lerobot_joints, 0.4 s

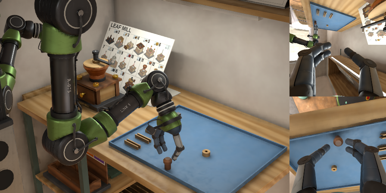R joints 5 -13 122 -39 -105 -102, 365 -308 71, 1 4 -100, 9 100 4, 39, tips 0 -29 145, 12 27 146, -12 27 147. L joints 42 -14 138 63 -80 -159, 415 230 292, 37 -83 -41, 92 38 6, 33, tips 0 26 146, 12 -25 146, -12 -25 146. Torso joints 713. Base. Camera -564 -1135 880, 64 64 -44, 70 -72 -3
{"right_j1.pos": 5.3, "right_j2.pos": -12.7, "right_j3.pos": 121.9, "right_j4.pos": -39.1, "right_j5.pos": -104.7, "right_j6.pos": -102.0, "right_grip.pos": 31, "right_thumb_x.pos": 0.0, "right_thumb_y.pos": -28.5, "right_thumb_z.pos": 145.5, "right_index_x.pos": 11.5, "right_index_y.pos": 26.9, "right_index_z.pos": 146.5, "right_middle_x.pos": -11.5, "right_middle_y.pos": 27.4, "right_middle_z.pos": 146.5, "left_j1.pos": 42.0, "left_j2.pos": -14.2, "left_j3.pos": 137.7, "left_j4.pos": 63.1, "left_j5.pos": -80.2, "left_j6.pos": -159.5, "left_grip.pos": 26, "left_thumb_x.pos": 0.0, "left_thumb_y.pos": 25.5, "left_thumb_z.pos": 145.7, "left_index_x.pos": 11.5, "left_index_y.pos": -24.6, "left_index_z.pos": 146.4, "left_middle_x.pos": -11.5, "left_middle_y.pos": -25.0, "left_middle_z.pos": 146.1, "t1.pos": 713.1, "forward.pos": 0.0, "left.pos": 0.0, "turn_left.pos": 0.0}

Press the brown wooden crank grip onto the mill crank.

{"right_j1.pos": 5.2, "right_j2.pos": -13.6, "right_j3.pos": 118.2, "right_j4.pos": -38.5, "right_j5.pos": -101.4, "right_j6.pos": -98.9, "right_grip.pos": 29, "right_thumb_x.pos": 0.0, "right_thumb_y.pos": -26.6, "right_thumb_z.pos": 145.5, "right_index_x.pos": 11.5, "right_index_y.pos": 25.0, "right_index_z.pos": 146.4, "right_middle_x.pos": -11.5, "right_middle_y.pos": 25.4, "right_middle_z.pos": 146.5, "left_j1.pos": 42.0, "left_j2.pos": -14.2, "left_j3.pos": 137.7, "left_j4.pos": 63.1, "left_j5.pos": -80.3, "left_j6.pos": -159.5, "left_grip.pos": 27, "left_thumb_x.pos": 0.0, "left_thumb_y.pos": 26.1, "left_thumb_z.pos": 145.3, "left_index_x.pos": 11.5, "left_index_y.pos": -24.5, "left_index_z.pos": 146.3, "left_middle_x.pos": -11.5, "left_middle_y.pos": -24.9, "left_middle_z.pos": 146.1, "t1.pos": 713.1, "forward.pos": 0.0, "left.pos": -0.1, "turn_left.pos": 0.0}
